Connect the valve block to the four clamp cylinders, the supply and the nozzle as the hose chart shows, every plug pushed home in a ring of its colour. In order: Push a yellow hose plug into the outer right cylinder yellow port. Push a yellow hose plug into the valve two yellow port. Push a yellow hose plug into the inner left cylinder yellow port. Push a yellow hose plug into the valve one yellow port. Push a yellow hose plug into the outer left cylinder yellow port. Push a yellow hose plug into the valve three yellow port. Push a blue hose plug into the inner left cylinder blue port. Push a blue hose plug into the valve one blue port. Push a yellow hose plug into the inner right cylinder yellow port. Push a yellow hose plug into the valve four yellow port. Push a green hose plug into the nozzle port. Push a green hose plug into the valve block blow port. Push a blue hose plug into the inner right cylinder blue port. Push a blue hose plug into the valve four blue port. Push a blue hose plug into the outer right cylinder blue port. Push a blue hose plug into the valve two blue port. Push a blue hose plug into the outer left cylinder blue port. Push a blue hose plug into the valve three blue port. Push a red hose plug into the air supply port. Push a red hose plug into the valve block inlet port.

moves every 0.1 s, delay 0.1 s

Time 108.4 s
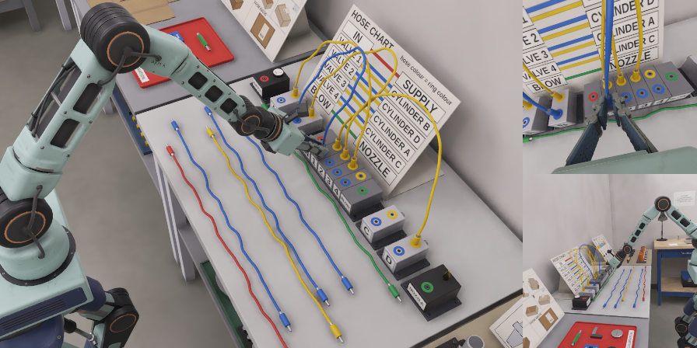C549 R534761495563571532546500411012e441643447

R500497500
hold
hold
R500497500500500499512
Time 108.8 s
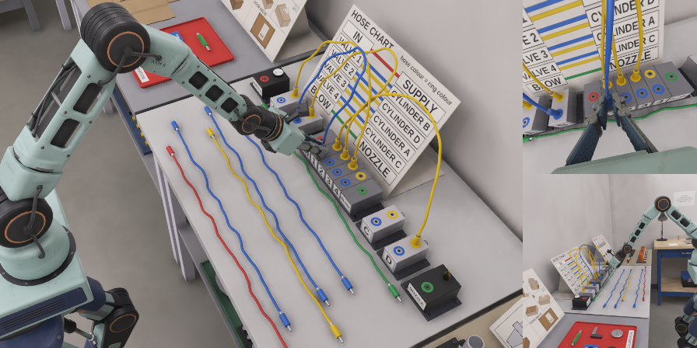C549 R534761495562571532546501411012e441643446

hold
hold
hold
R495499498
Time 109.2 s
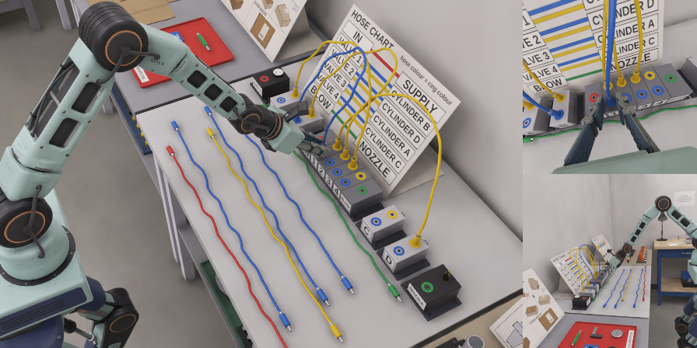C549 R534760495563571532546500411024e440643447

R486495493499499501500
R479490489496497501500
R474486487493495502500
R473485485490493504500
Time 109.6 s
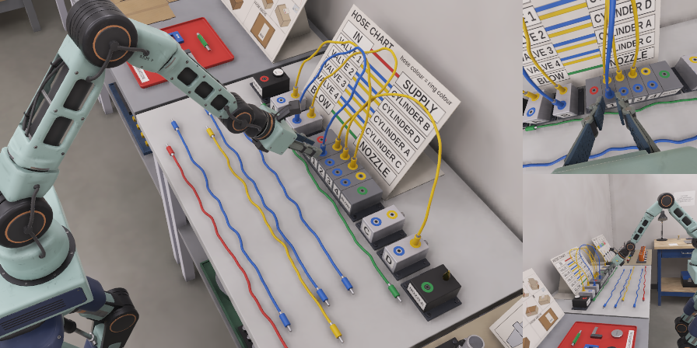C549 R527757491561572532548497413024e436639445

R477486482487491505500
R485489477485489505500
R495493474484489505500
R502497471484489505500
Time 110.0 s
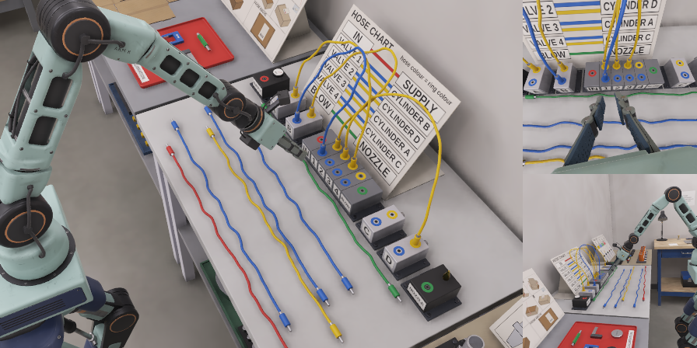C549 R519751481551583523563483424024e428630436

R504499470485489505500
R505498469485490505500
R505498469485490505500
R505499470485489505500e506502495
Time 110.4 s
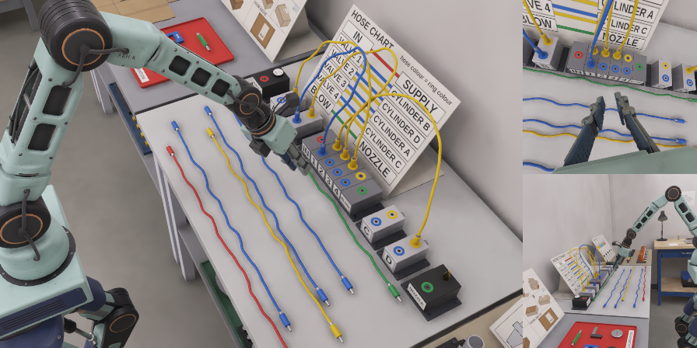C549 R521750468542590512576472441024e432630431

R505500469485489505500
R504500470485490505500
R504500470485490504500
R504500470485489504500
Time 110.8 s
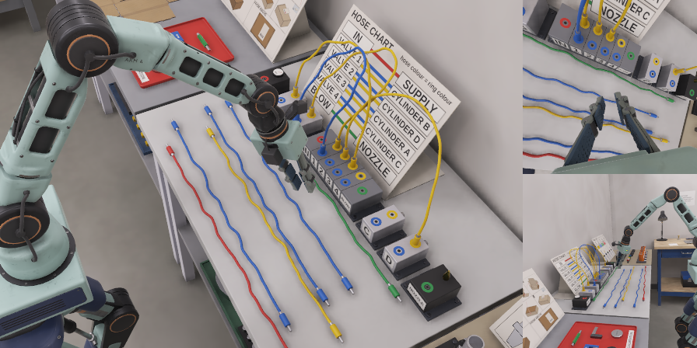C549 R523750456535594499585468458024e433631429

R504501470485489505500
R504502470485490505500
R503505469485490504500
R503507468485490504500
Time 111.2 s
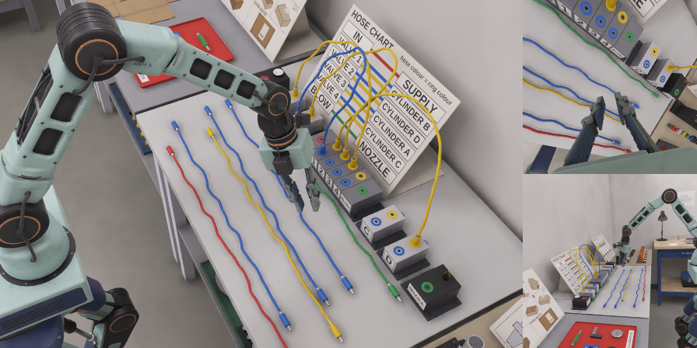C549 R524751443530594484592467481024e436632429

R503508467485489505500
R504508467485489505500
R503509467485489504500
R503509468485490504500
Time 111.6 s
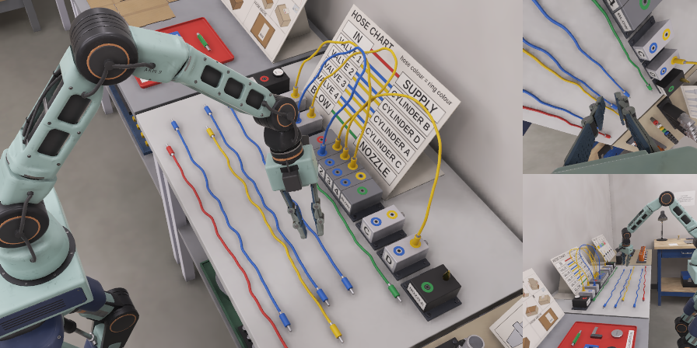C549 R526754429527591468596472503024e440635431

R503509467485490504500
R503509466485489504500
R502509466485489505500
R502510467485490505500
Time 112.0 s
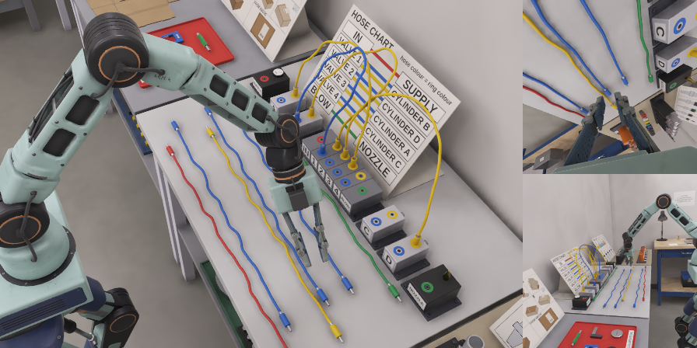C549 R527758414528584453595482525024e444639433

R503511468486490504500
R504513470486490503500
R506515475488491503500
R506515480491493503500
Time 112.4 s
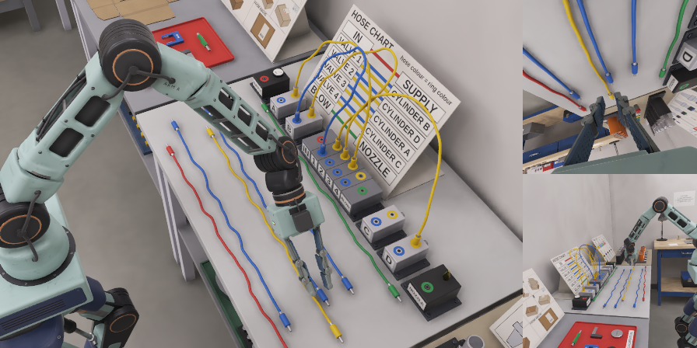C549 R529764400531575441591495541024e448644437

R505511488495496501500
R503507493497498500500
hold
hold
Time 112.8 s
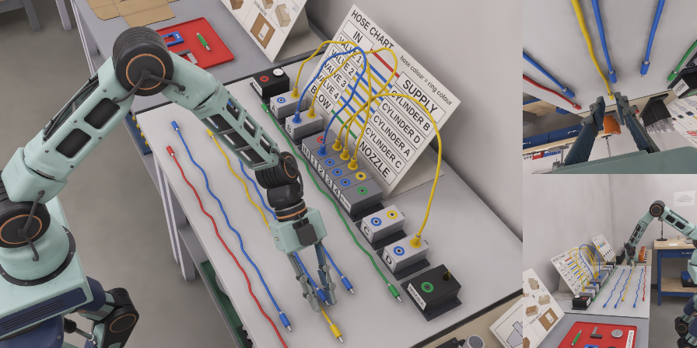C549 R531768395533571438589500547024e452650440

hold
hold
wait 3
R505503490499500501500
R510506480499501501500
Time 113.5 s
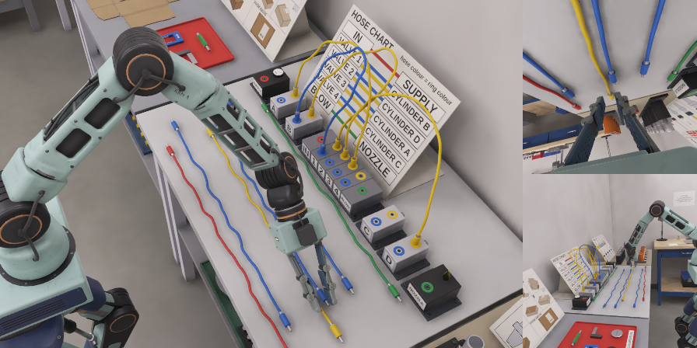C549 R531768395533571438588500547024e452650440

R512508477500501501500
R511508479
R507510487
R503511495500500500500
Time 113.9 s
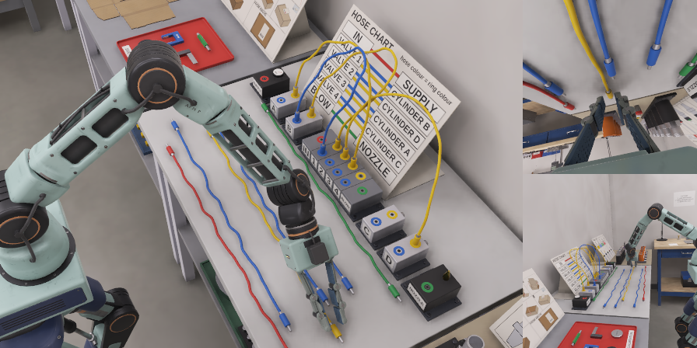C549 R536771386531571437589501546024e457654436

R501510499
R500507500
hold
hold
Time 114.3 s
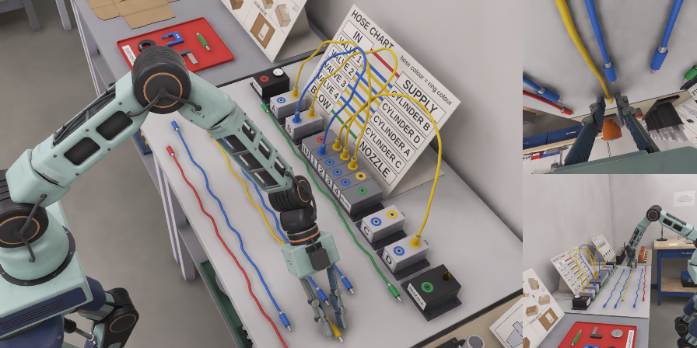C549 R536774385532571437589501545024e459657437

R500503500500500501500
R500503500500500501490
R500503500500500501490
R499503499500500500490
R498503499500500501484
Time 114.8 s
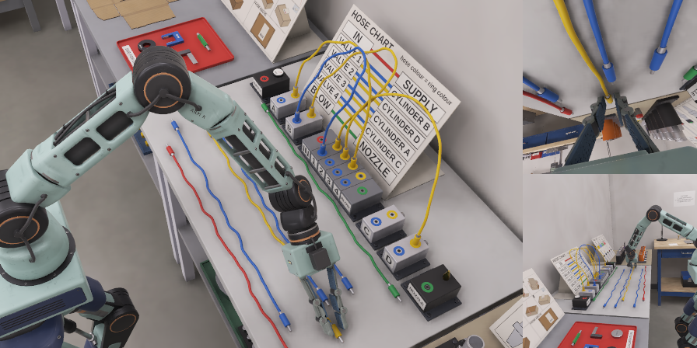C549 R537774386532571437589501546016e459657436

R498503499500500501500
hold
hold
hold
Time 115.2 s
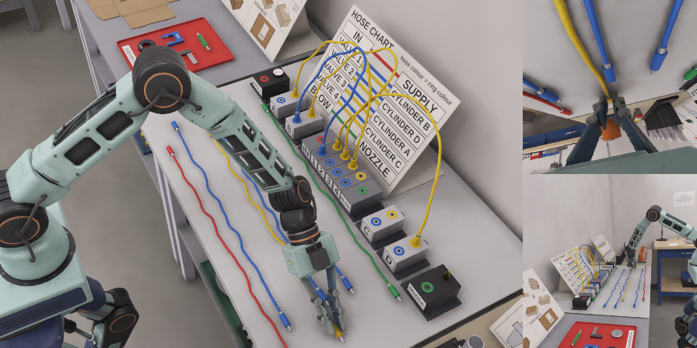C549 R536775386532570437589501546012e459657437

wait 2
R499490499505504499500
R500479500510507498500
R501472503513509496500
R502475507514511496500
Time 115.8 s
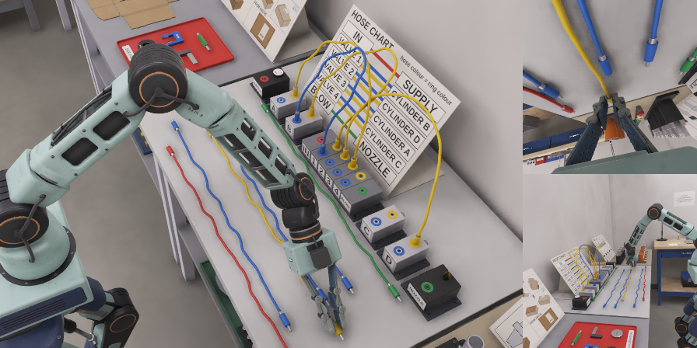C549 R536770386530574440591496541012e457652432

R504480512515511496500
R504485514515511495500
R504487515515511495500
R503488515515511495500
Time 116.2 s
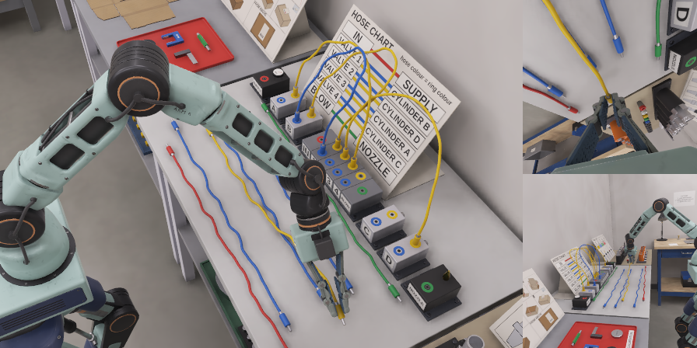C549 R538761391526585454596481521012e452643420

R503488514515511495500
R503488514515511495500
R503488515515511496500
R503488515515511495500
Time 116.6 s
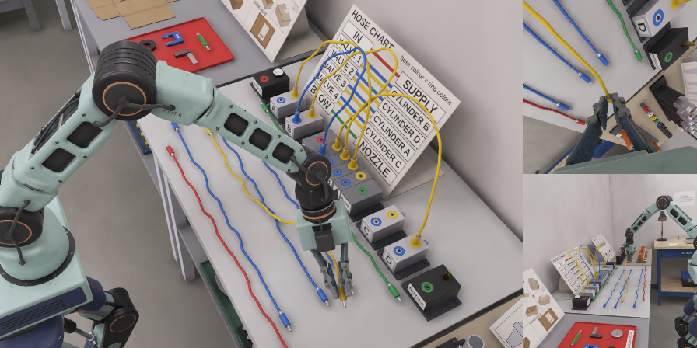C549 R539756397526591468596473502012e450640415

R502488514515511495500
R502489514515511495500
R503491515515510495500
R503492516515510495500
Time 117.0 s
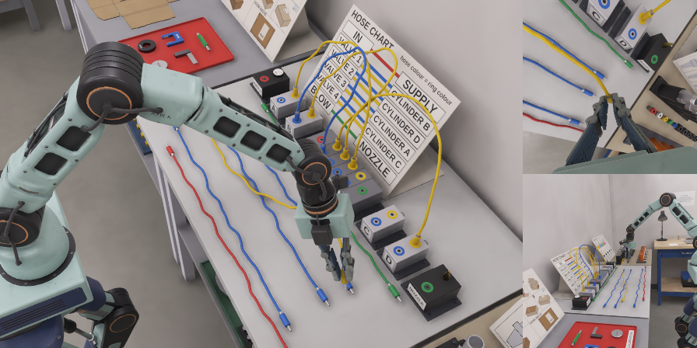C549 R540751403529594484592468479012e447636410

R502494518516511495500
R502497521516511495500
R503499522515511495500
R503500521515511496500
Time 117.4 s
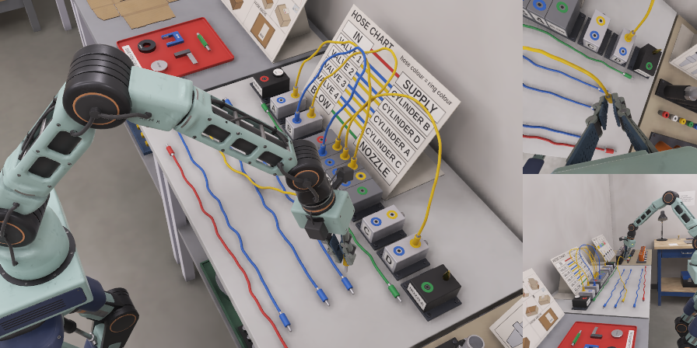C549 R541748412535594500585469457012e444634405

R503500522515510495500
R502500522515510495500
R502501522515511495500
R502501522515511495500
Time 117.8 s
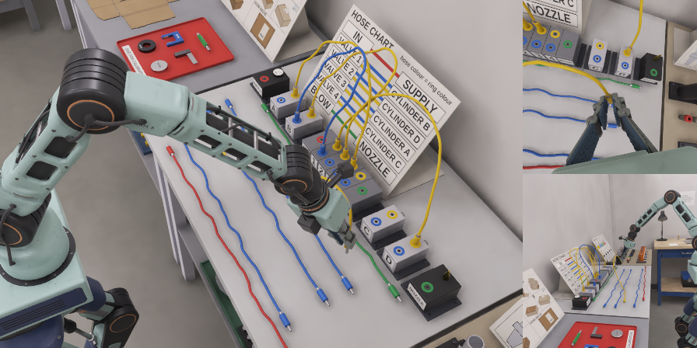C549 R542749421542589514574475437012e443633402

R503502523515510495500
R505502523515510495500
R513503521513509496500
R521504520511508496500
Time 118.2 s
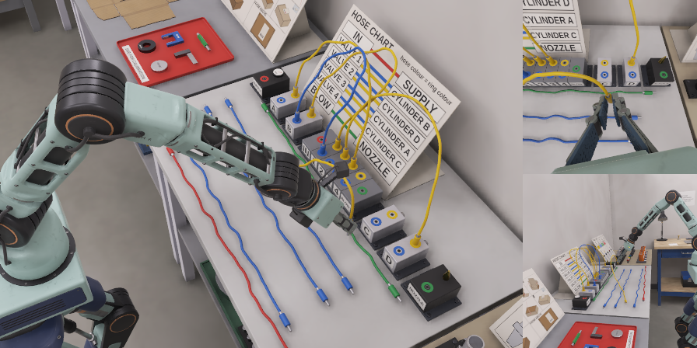C549 R544749432553581526559487420012e444635396

R529505519509506497500
R535506519508505497500
R536507518508505497500
R535507517507505497500
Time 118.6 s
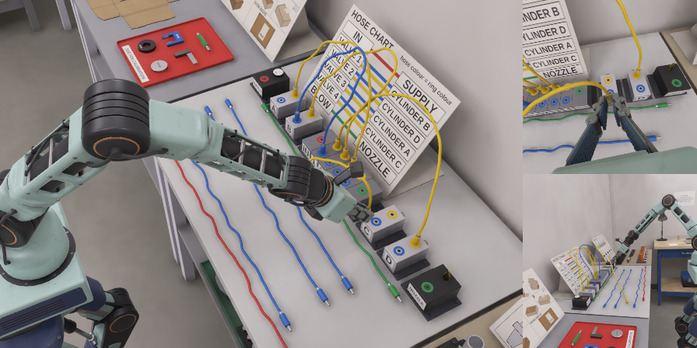C549 R556751440558575530551495414012e452642395

R530507515505504498500
R523507512503502498500
R515505507
R508503503
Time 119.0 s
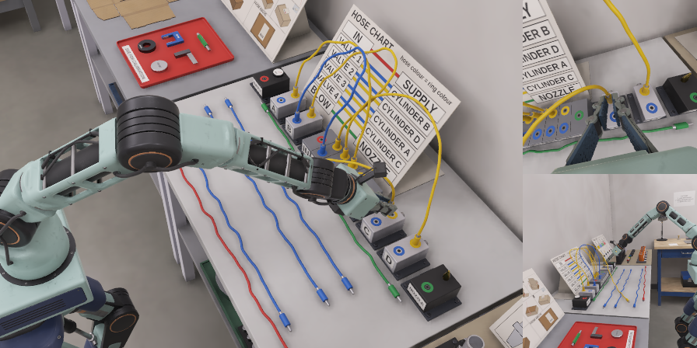C549 R570755447562571533546501411012e461652398

R503501502
R500500501500501500500
R500500500
hold
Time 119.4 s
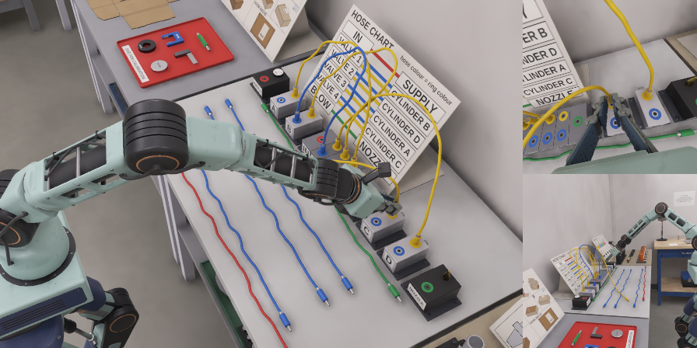C549 R571756447563571533546500411012e462652399

hold
hold
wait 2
R499503500501500501500
R498505501
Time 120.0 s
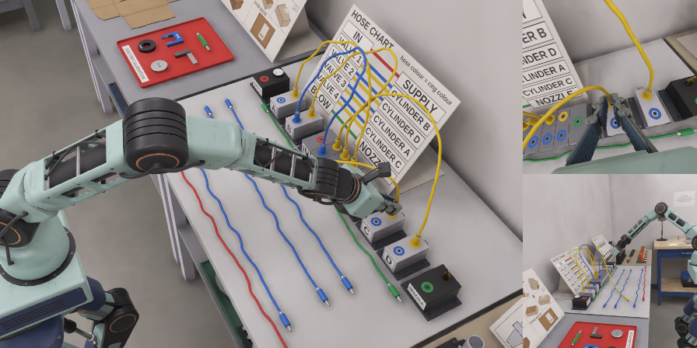C549 R571756447563571532546501411012e462652399

R499506501
R500506500
R500506499
R499506499
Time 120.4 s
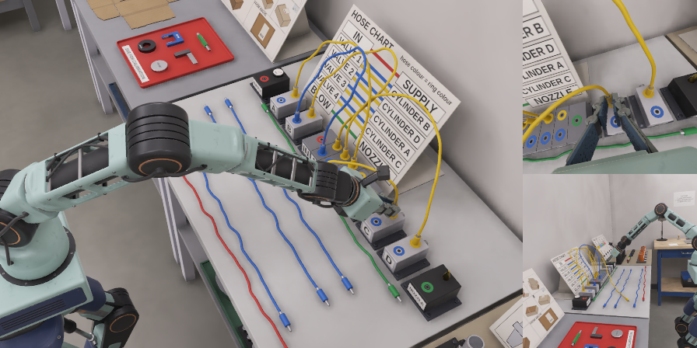C549 R571758448562571533546501411012e463654399

R499507499
R499507499
R499507499
hold
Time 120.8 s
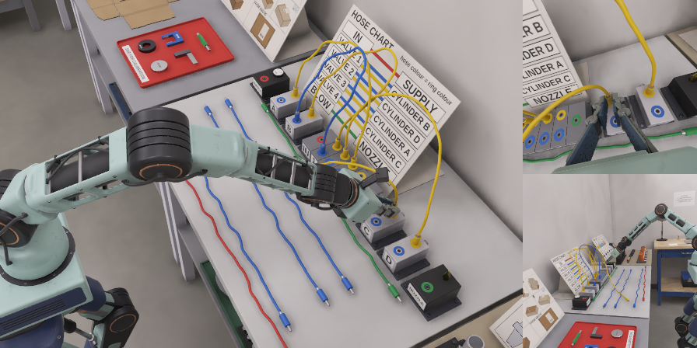C549 R570759448563570533545502411012e463655397

hold
hold
R499508500499500503500
R499513500498499504500
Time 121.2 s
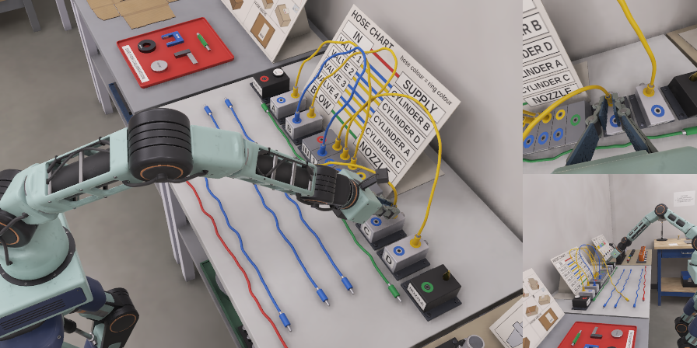C549 R570760448563570533545502411012e463655397

R499515500
R498517499498500503500
R498517499499500503500
R498515499500500501500
